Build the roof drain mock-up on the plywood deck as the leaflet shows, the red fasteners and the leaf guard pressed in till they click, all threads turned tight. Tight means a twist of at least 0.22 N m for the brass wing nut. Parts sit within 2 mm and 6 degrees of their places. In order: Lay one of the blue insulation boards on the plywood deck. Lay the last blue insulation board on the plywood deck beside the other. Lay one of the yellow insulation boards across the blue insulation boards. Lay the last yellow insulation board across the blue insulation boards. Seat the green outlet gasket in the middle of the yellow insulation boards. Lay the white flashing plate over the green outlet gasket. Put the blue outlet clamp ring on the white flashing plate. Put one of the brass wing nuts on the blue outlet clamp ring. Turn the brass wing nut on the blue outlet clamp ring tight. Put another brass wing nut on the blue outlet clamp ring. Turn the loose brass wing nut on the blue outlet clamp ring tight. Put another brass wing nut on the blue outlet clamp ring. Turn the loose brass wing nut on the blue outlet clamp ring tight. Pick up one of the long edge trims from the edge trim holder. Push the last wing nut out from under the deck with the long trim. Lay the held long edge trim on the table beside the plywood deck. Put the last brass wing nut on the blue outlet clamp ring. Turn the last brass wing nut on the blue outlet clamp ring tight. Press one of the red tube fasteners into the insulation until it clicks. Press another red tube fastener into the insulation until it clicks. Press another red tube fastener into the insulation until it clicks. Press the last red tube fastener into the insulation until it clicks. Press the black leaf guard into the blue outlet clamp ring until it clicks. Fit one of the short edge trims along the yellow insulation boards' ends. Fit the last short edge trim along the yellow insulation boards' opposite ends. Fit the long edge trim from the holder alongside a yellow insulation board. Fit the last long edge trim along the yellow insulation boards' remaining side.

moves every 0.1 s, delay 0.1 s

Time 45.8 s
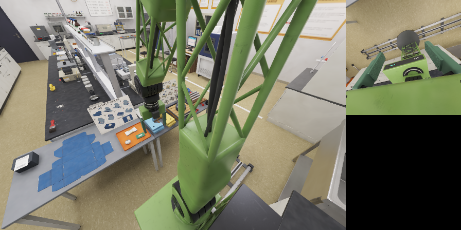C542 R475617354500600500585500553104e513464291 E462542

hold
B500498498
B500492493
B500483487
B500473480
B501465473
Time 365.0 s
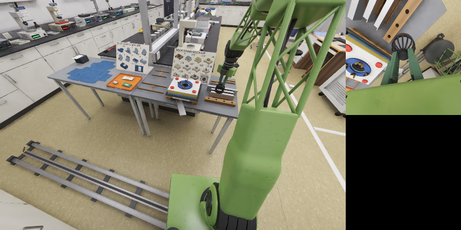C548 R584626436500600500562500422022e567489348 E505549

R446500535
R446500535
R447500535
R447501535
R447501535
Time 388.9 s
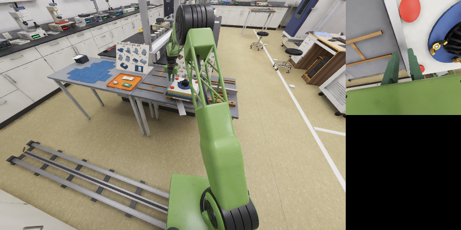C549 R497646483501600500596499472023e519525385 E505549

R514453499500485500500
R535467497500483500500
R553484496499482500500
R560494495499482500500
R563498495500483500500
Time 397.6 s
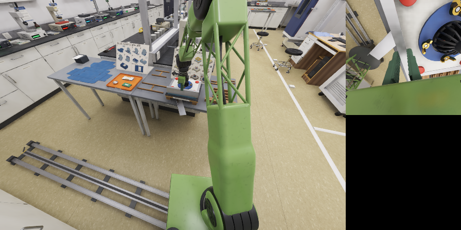C549 R519648447503600501530499595018e531503366 E505549

R501511500500500499500
R501512501
R500508500
R499506500
R498505501
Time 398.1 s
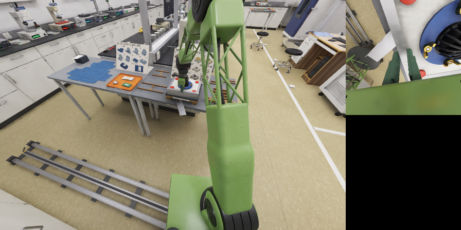C549 R520652447503600501530498595018e531505369 E505549

R498503501
R497501501501500501500
R499501500501500502500
R501501500501500503500
hold
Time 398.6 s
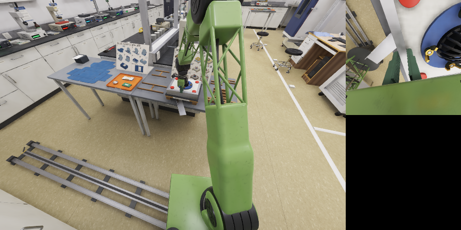C549 R519654447502600501530498595018e531506369 E505549

hold
hold
R500500500500500500510
R500500500500500500504
hold
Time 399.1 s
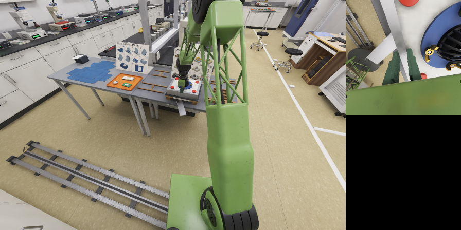C549 R519654447501600502530498595025e531506369 E505549

hold
R500495500
R500484500
R500474500
R500468499
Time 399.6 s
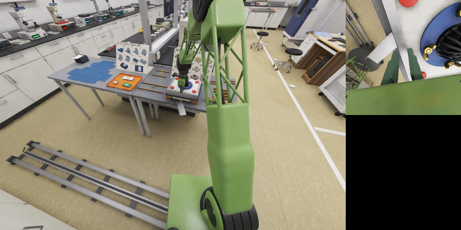C549 R519651447501600502530498595022e531504367 E505549

R500470500
R500475500
R500486500
R500495500
hold
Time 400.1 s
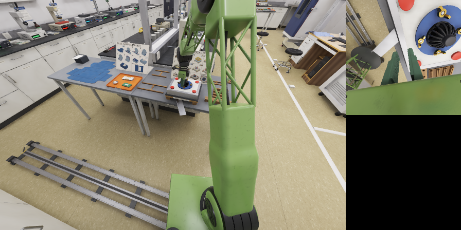C548 R519637447501600502530498595022e533498360 E505549

hold
B500500504
B500499515
B500498531
B499496546
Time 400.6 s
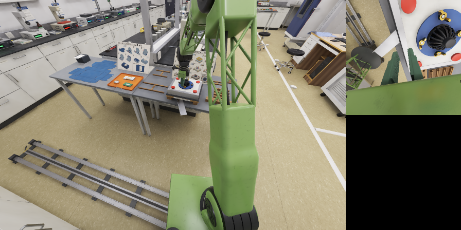C549 R519637447500600502530498595022e531498360 E505549

B499495558
B499495566
B498496569
B498496568
B498496562
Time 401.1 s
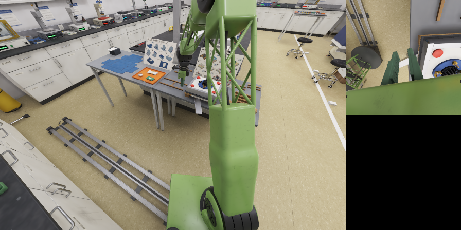C548 R519637447501600502530498595022e530498360 E505549

R501500500 B498496552
B499497540
B499499524
hold
hold
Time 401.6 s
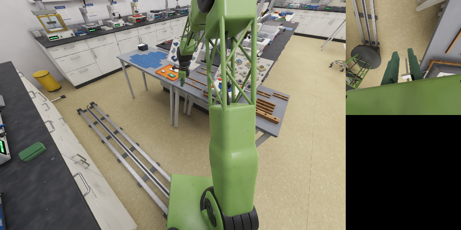C548 R519637447501600502530498595022e533498360 E505549

hold
hold
R508506497499506495509
R517512494498512489500
R522516493498515484500
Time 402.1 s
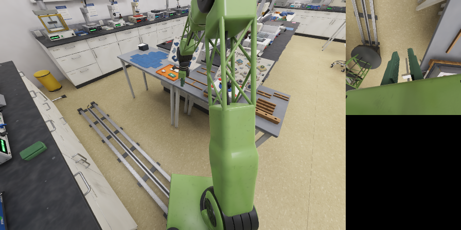C548 R521639446506600500536497593030e532499361 E505549

R525518491498518481500
R526520490499519479500
R528520490500520478500
R529519490502520476500
R531520490504520475500
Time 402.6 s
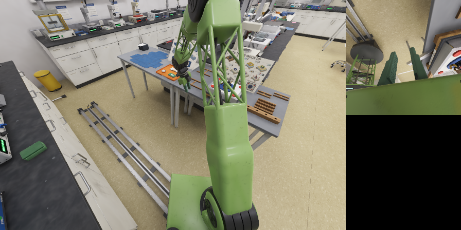C548 R536649441539592491562481576031e526508371 E505549

R531520489506520474500
R532520489507519472500
R531520488509518471500
R531520488511517470500
R533520488513515468500
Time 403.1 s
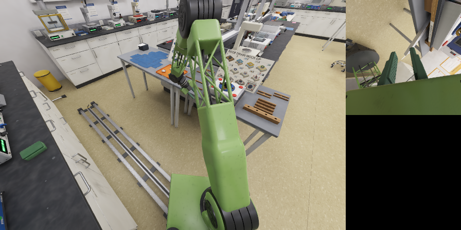C549 R553659435574565481565440547031e520525386 E505549

R533521488515514467500
R532520488516512466500
R531518489516509467500
R527517490515505470500
R521514491513503475500
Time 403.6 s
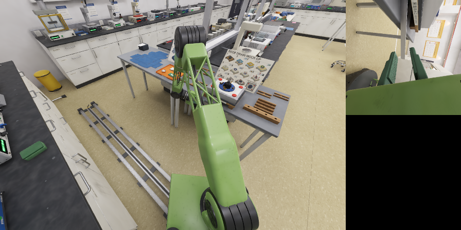C549 R570670429594520474524404513031e519552404 E505549

R514510494510501482500
R510506496506501488500
R505502497503500494500
R501502500
hold
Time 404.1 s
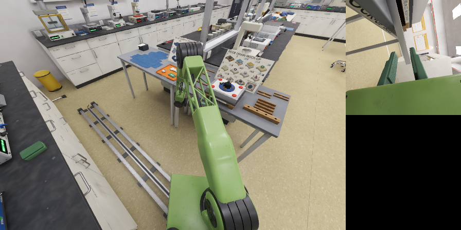C549 R576674426597500474500400500031e521563410 E505549

hold
hold
hold
hold
R507500505
R514500512500501500500
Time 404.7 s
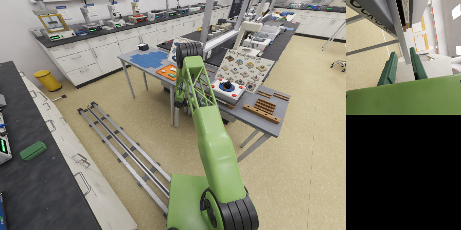C548 R576674427597500474500400500031e522563410 E505549

R519500515
R519500515
R520500509
R520500502499500500500
R517499498
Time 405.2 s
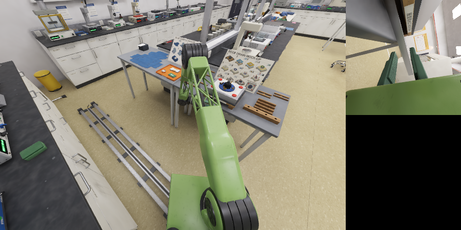C549 R586674433596500473500400500031e531565412 E505549

R513500498
R506500498
hold
hold
R500500500500500500477
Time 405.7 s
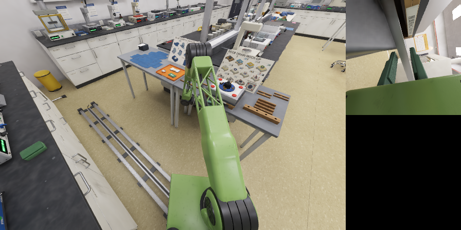C548 R590674432596500473500400501031e533564412 E505549

hold
hold
hold
hold
hold
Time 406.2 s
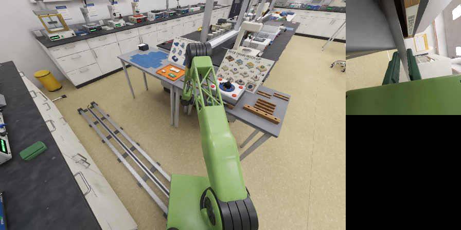C549 R590674432596500473500400500018e533564412 E505549

hold
hold
R493499492
R486498483
R478498475
R473499470
